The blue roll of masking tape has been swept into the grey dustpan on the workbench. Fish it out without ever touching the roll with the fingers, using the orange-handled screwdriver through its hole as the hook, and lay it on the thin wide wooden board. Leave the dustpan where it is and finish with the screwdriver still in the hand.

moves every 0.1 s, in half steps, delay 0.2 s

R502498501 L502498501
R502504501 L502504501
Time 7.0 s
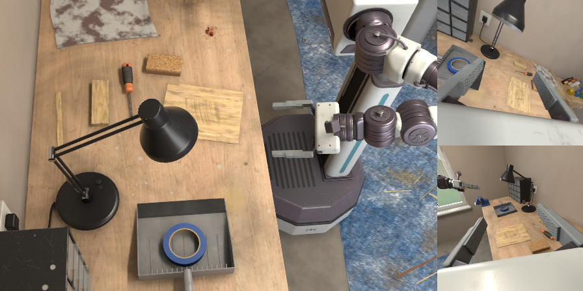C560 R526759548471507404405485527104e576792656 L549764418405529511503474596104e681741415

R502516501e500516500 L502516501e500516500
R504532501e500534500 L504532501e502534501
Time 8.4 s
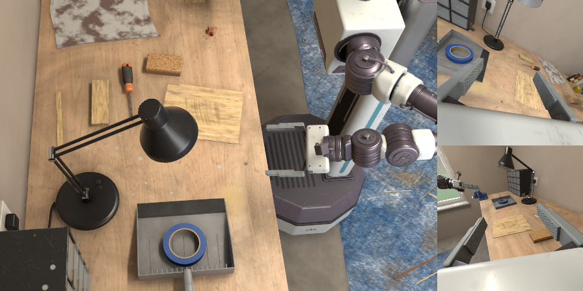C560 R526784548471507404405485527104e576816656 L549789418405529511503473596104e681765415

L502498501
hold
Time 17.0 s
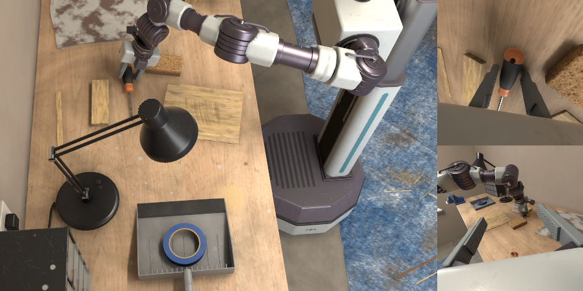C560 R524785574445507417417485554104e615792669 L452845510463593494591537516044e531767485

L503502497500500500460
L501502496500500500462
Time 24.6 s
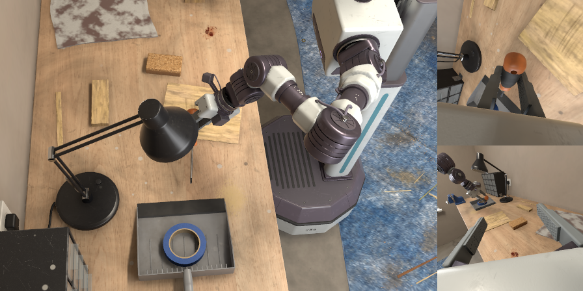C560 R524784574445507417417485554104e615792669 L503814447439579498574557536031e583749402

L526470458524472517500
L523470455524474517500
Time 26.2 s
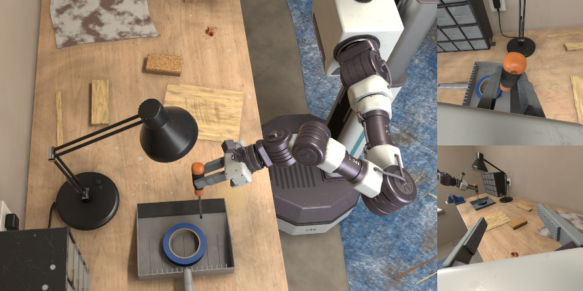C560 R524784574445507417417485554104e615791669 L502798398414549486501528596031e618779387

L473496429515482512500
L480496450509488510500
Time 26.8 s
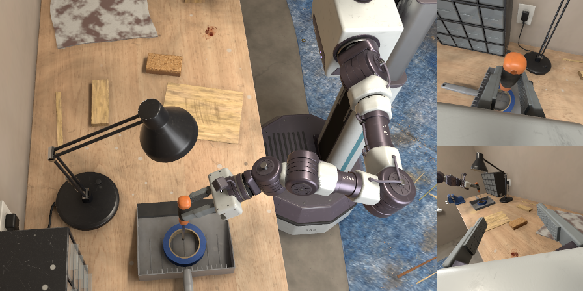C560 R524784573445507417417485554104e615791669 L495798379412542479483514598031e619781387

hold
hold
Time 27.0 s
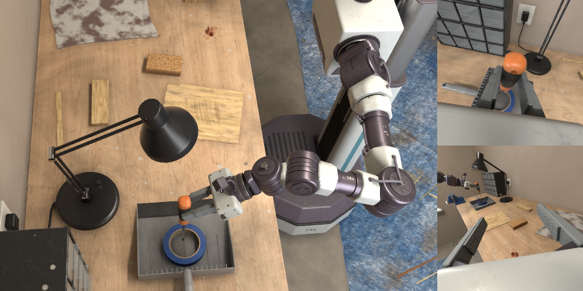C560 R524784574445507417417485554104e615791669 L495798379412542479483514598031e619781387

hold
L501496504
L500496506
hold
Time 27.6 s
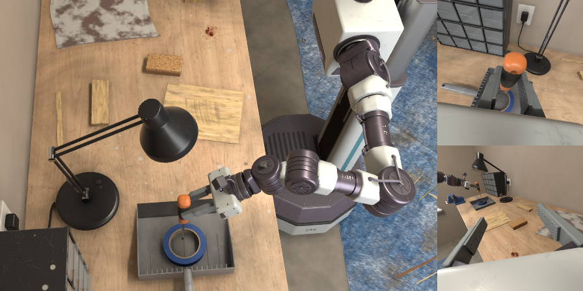C560 R524784574445507417417485554104e615791669 L495797380412542479483514598031e618780387

L504516506
L505534510
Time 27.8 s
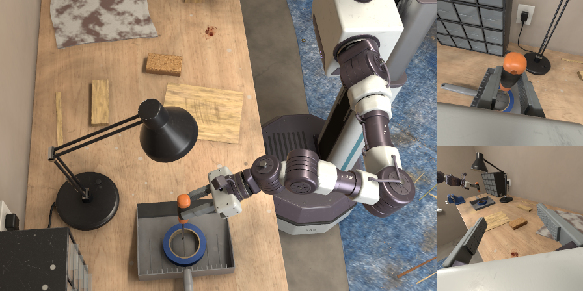C560 R524784574445507417417485554104e615791669 L495798380412542479483514598031e618780387

L506540519
L503532529
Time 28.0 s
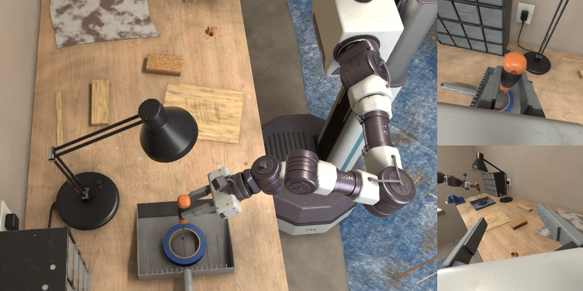C560 R524784574445507417417485554104e615791669 L495800380412542478483514598031e618781387

L502518537
L500508542
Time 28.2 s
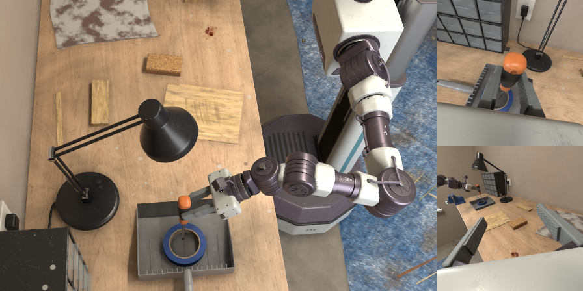C560 R524784573445507417417485554104e615791669 L495804382412542478483514597031e619782387

L498498546
L497498544
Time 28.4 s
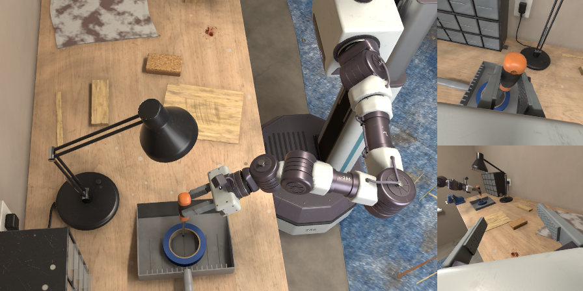C560 R524784573445507417417485554104e615791669 L495806386412542479483514598031e619782387

L499498533
L500498523
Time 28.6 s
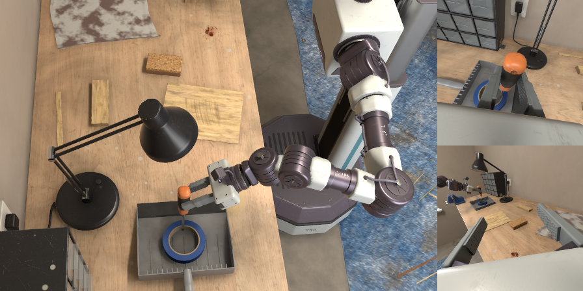C560 R524784574445507417417485554104e615791669 L495806390412541478483514597031e618781387

L500496517
L501498515
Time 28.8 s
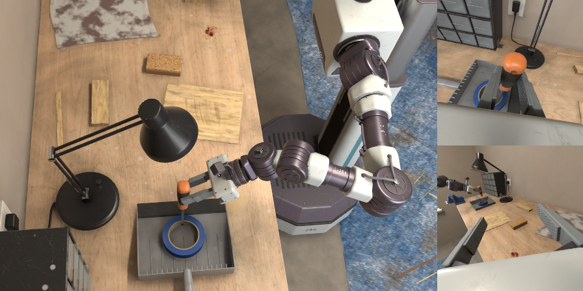C560 R524784574445507417417485554104e615791669 L494806393412542478483514597031e617781387

L501498515
L502498513
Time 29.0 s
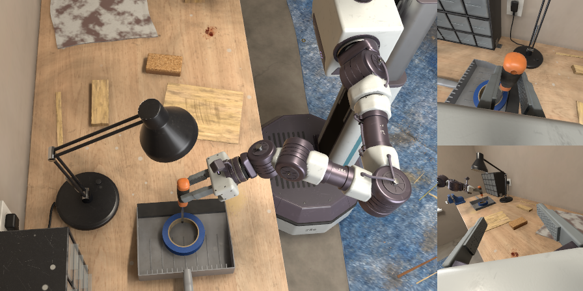C560 R524784574445507417417485554104e615791669 L494806395412542479483514598031e616780387

L501502509
L501508503
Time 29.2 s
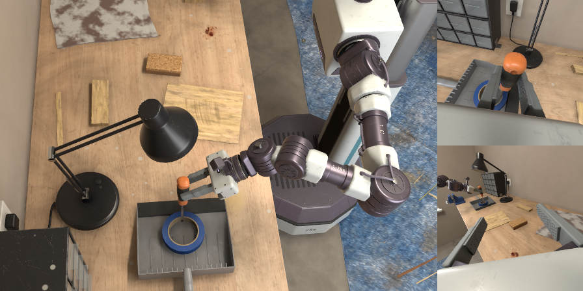C560 R524784574445507417417485554104e615791669 L494806396412542478483514597031e615780387

L502514501502500501500
L502514501
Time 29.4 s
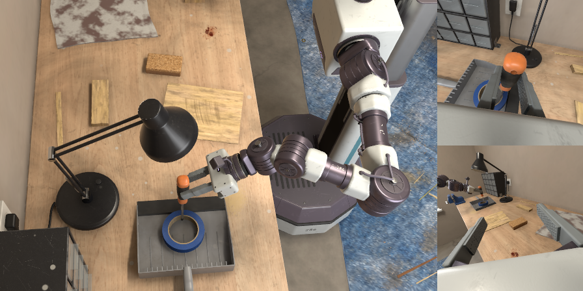C560 R524784574445507417417485554104e615791669 L494806396412542478483515597031e615780387

hold
L502514501
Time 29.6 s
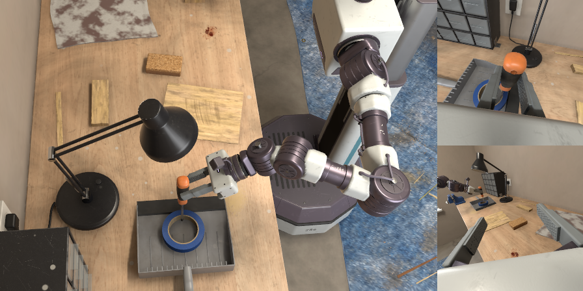C560 R524784574445507417417485554104e615791669 L494807396411541478483514597031e615780387

hold
hold
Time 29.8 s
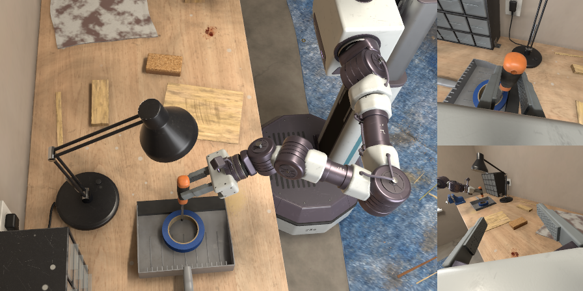C560 R524784574445507417417485554104e615791669 L494807397411540478483515597031e615780387

hold
L499514508497504497500
L499516521489508496500
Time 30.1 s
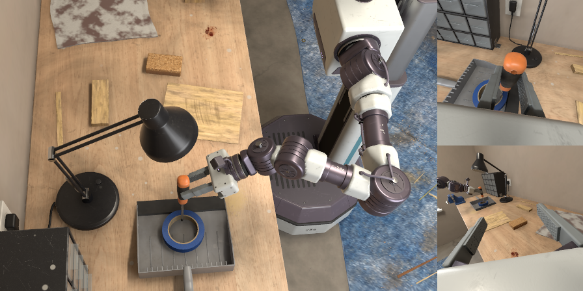C560 R524784574445507417417485554104e615791669 L494807397411540478483515597031e615780387

L497518533481510493500
L497520539477512492500
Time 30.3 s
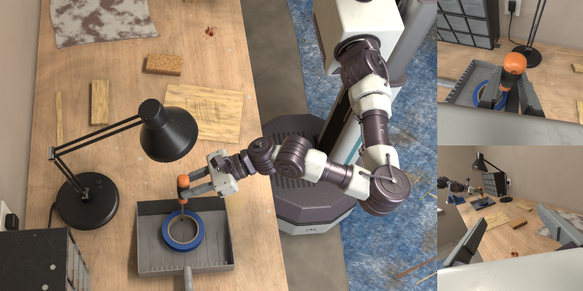C560 R524784574445507417417485554104e615791669 L494807398411540478485519597031e615780387

L498522542477514492500
L498522542477514492500
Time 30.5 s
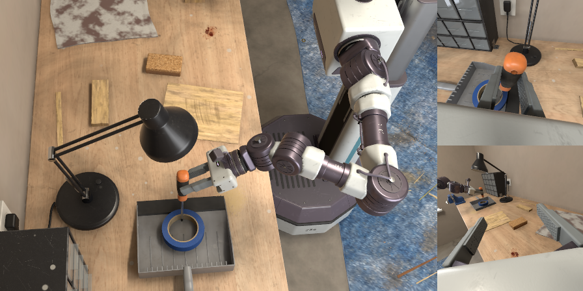C560 R524784574445507417417485554104e615791669 L494808401411540477487526596031e614780387

L499524538480514491500
L497524537479514488500
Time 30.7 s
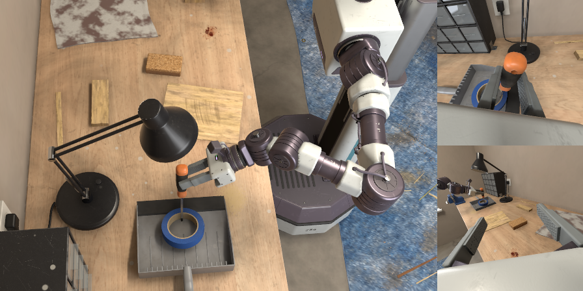C560 R524785574445507417417485554104e615791669 L493809405411539477492535593031e612779387

L498524535481514489500e473484503
L500526534479512488500e469484504
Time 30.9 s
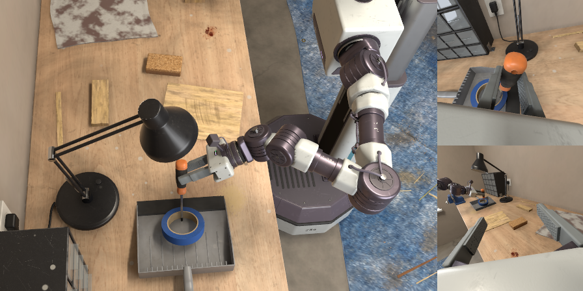C560 R524784574445507417417485554104e615791669 L493810408411540477497544590031e609778388

L501526532480512491500e471482504
L500526530481512489500e468484506
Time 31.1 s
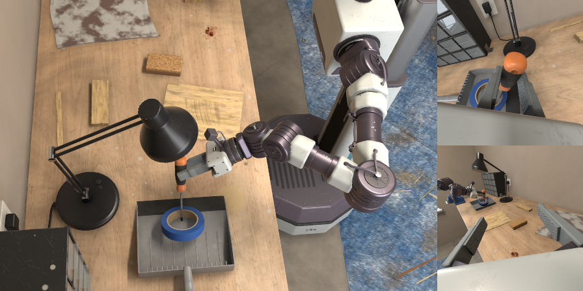C560 R524784574445507417417485554104e615791669 L492812412412541477502552585031e606776388

L501524528481514487500e471490504
L499524525482514485500e470488506
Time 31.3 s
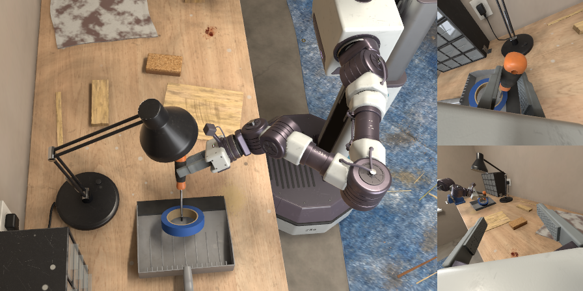C560 R524785574445507417417485554104e615792669 L492815415412541477508561579031e602774389

L501522522485516484500
L502520518487518483500
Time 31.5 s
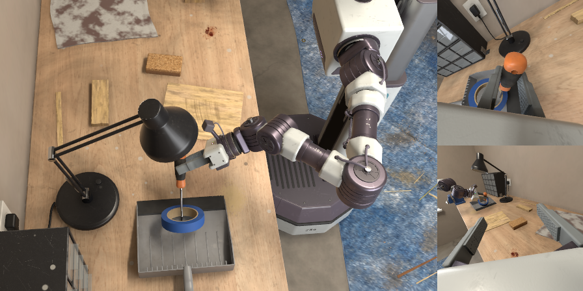C560 R524784574445507417417485554104e615791669 L492816417413543477513565575031e601773389

L503518516491516484500
L502514513493514485500
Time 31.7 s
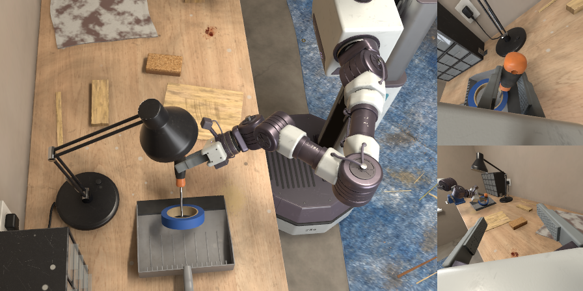C560 R524785574445507417417485554104e615792669 L492819419414547479520569570031e598772390

L501510509497508490500
hold
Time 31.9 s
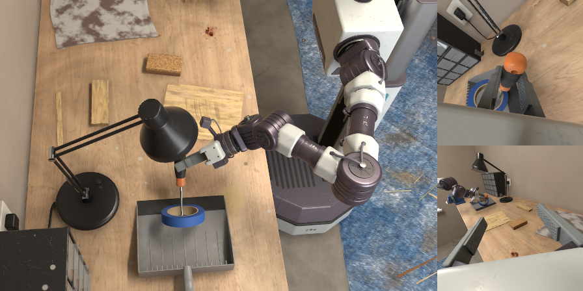C560 R524784574445507417417485554104e615792669 L492820420416550481527571565031e597771390

hold
hold
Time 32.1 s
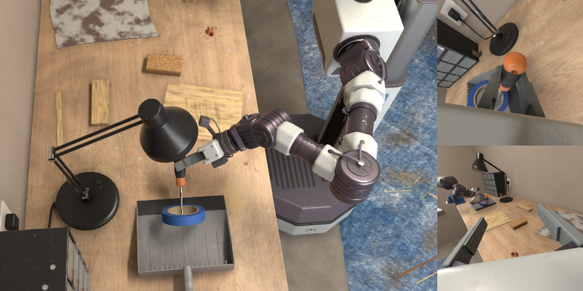C560 R524784574445507417417485554104e615792669 L492821421417553482531571563031e596770391

L502506505500506494500
L502512507494510487500
L501516509489512483500
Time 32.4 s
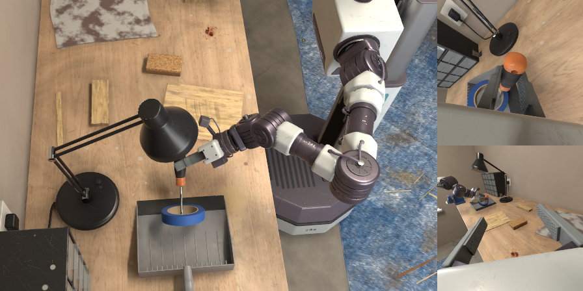C560 R524784574445507417417485554104e615792669 L492821421417552482531571563031e596770391

L501518509488514481500
L504518508487514478500
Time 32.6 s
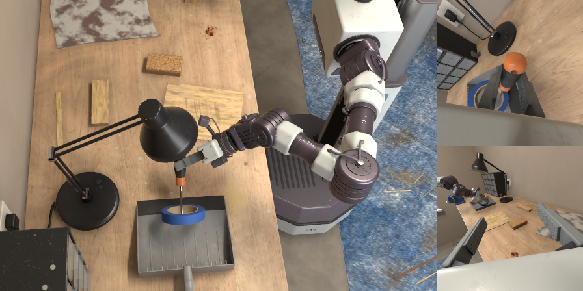C560 R524784574445507417417485554104e615792669 L492822421418555483536572560031e595769391

L504518506485514478500
L503520503485514478500
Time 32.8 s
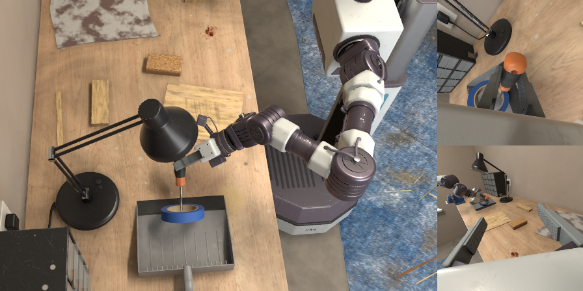C560 R524784574445507417417485554104e615792669 L492824422421560483543572555031e593768392

L503518503485514478500
L504520501485512478500
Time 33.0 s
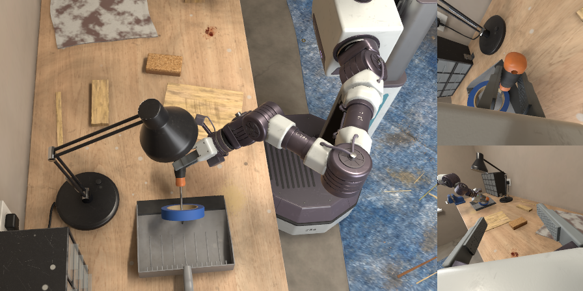C560 R524784574445507417417485554104e615792669 L492826423426565484551571549031e590766393

L504520499483510477500
L504520499483510477500
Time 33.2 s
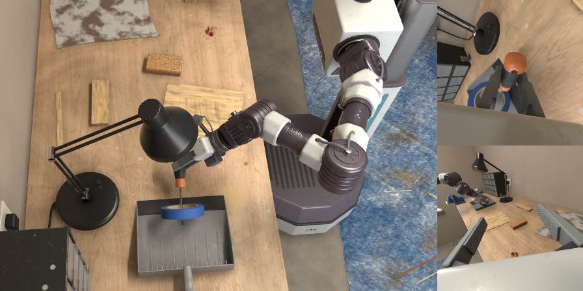C560 R524784574445507417417485554104e615792669 L492828423430570484559569542031e587764395

L503520497483510475500
L505522498483510475500
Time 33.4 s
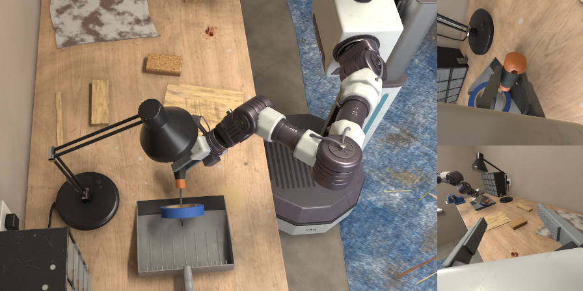C560 R524784574445507417417485554104e615792669 L493830423435574482566566536031e583762397

L504522495483508475500
L505522491483506475500e454478534
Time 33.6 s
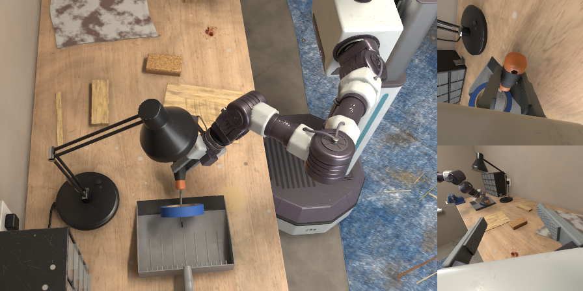C560 R524784574445507417417485554104e615792669 L493832423441578480572562530031e579760399

L506520489485506476500
L507518487485506478500
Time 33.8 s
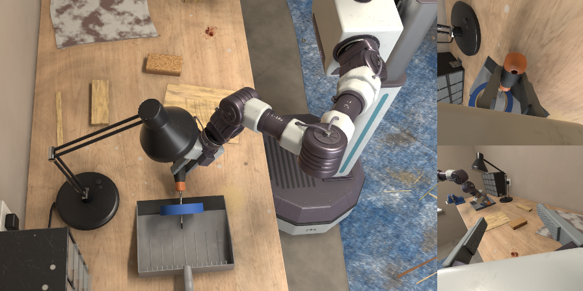C560 R524784574445507417417485554104e615792669 L493835422447582477578557524031e575758402

L507518486485506478500
L507516479486504480500
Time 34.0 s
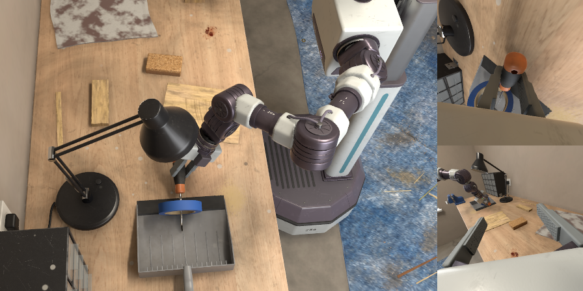C560 R524784574445507417417485554104e615792669 L493837421454585474584552519031e571756405

L507514469489502483500
L507512458493500489500
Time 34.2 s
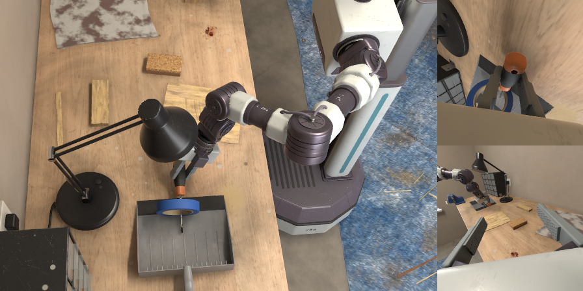C560 R524784574445507417417485554104e616792669 L494839420460586470588546515031e567755408

L507508450496500492500
L509498458493500495500
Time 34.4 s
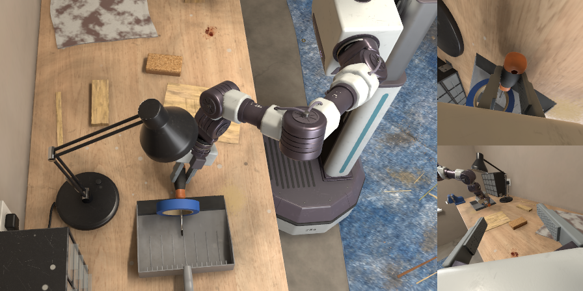C560 R524785574445507417417485554104e616792669 L494840417465587466590541512031e565755410

L504486476488500498500
L501468504482500498500
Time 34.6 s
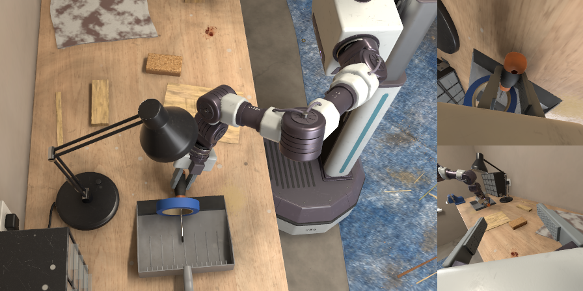C560 R524785574445507417417485554104e616792669 L495841413467588465592538511031e565756409

L499456527482500498500
L497448537482500498500e465452556
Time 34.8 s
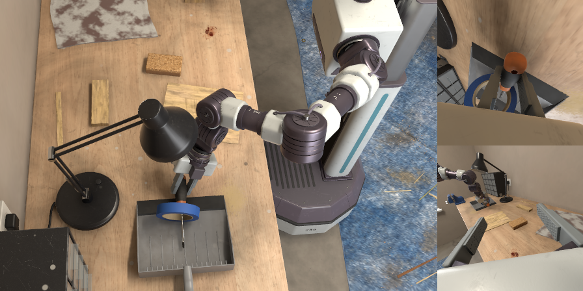C560 R524784573445507417417485554104e616792669 L495841409468587462592538510031e565756409

L499446533485500499500e473444558
L501448522490500499500e485450548
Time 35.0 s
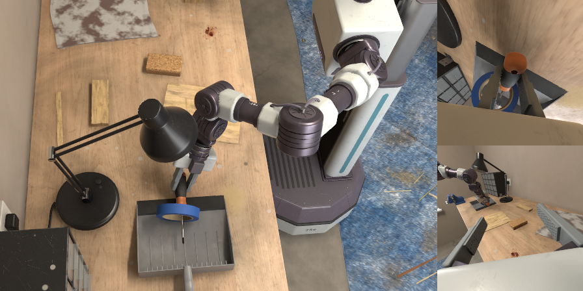C560 R524784574445507417417485554104e616792669 L495837412469585457592538508031e562753413

L503450510494500500500e499456533
L504446506e507454528
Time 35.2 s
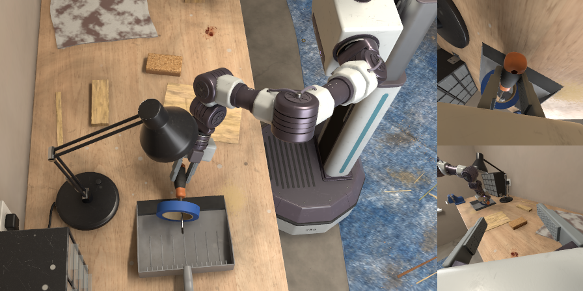C560 R524785574445507417417485554104e616792669 L494832415469582452593538506031e560747419

L507442511498502499500e511456523
L515450541499506497500e507460528
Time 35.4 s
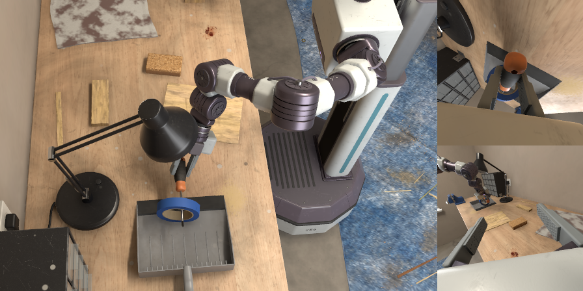C560 R524785574445507417417485554104e616792669 L495827417470581450593537505031e560743422

L525468573499510497500e502454543
L531480596499514497500e495452556
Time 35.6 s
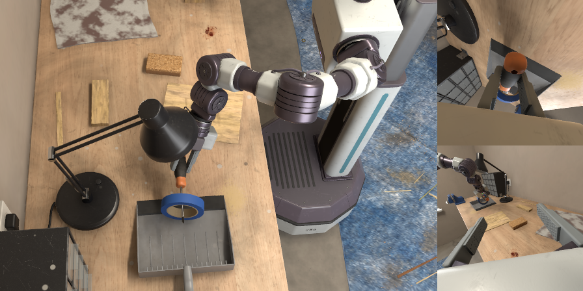C560 R524784574445507417417485554104e615792669 L495821418469581450593537504031e561738424

L536486602499514496500e494450564
L539490605501514496500e494452570
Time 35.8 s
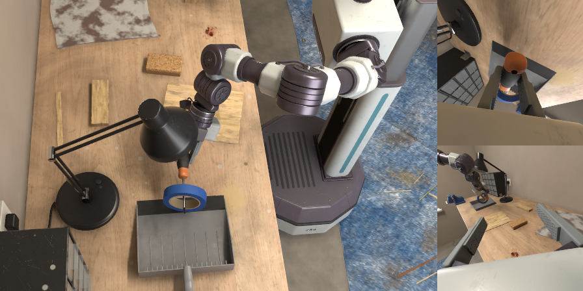C560 R524784574445507417417485554104e616792669 L497818424469582452593537501031e562734427

L539492605501514496500e492460569
L538492607501516496500e491468567
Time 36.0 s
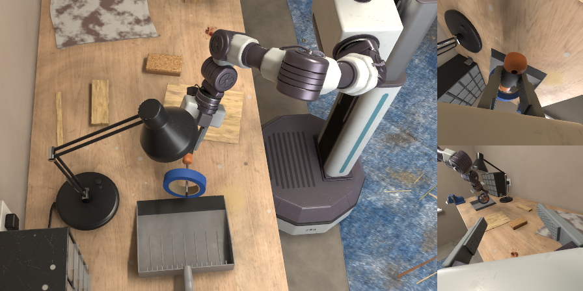C560 R524784574445507417417485554104e616792669 L500817434467582453593536496031e562729433

L536494606501516496500e488476568
L536494606501514496500e491476573
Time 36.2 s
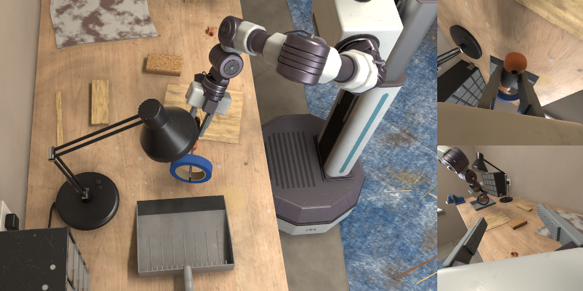C560 R524785574445507417417485554104e616791669 L504816445466582455593535492031e561725440

L538496607501514496500e500466589
L538498607499516496500e504468595
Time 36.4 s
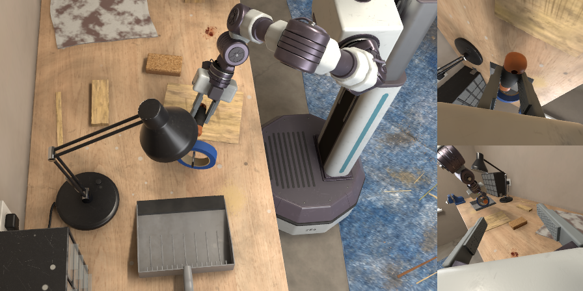C560 R524785574445507417417485554104e615791669 L507815455464583457593534487031e561722446

L538500607499516496500e502478590
L538502607501514496500e498488582
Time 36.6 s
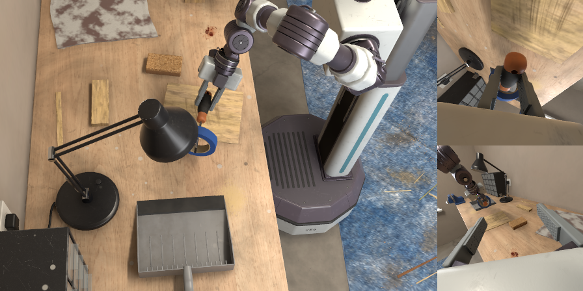C560 R524785574445507417417486554104e615791669 L511815466463584459593532483031e561719454

L537504605501514496500e497492580
L536506606501516496500e498494582
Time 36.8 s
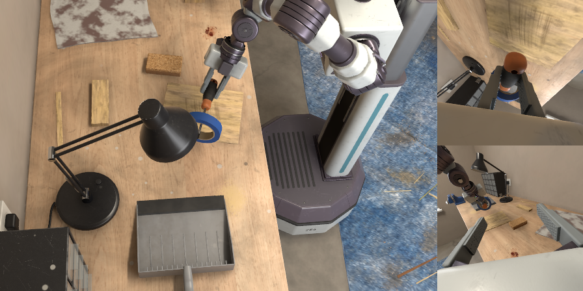C560 R524785574445507417417486554104e615792669 L514815476462584461592531478031e561716463

L536506606501516496500e502498584
L538506607501516496500e504500584
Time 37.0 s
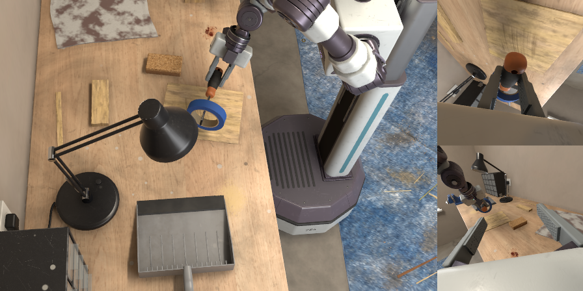C560 R524784574445507417417485554104e615792669 L518815487462585463592530474031e561715471

L539508605501514496500e506506583
L536508600501514496500e508508579
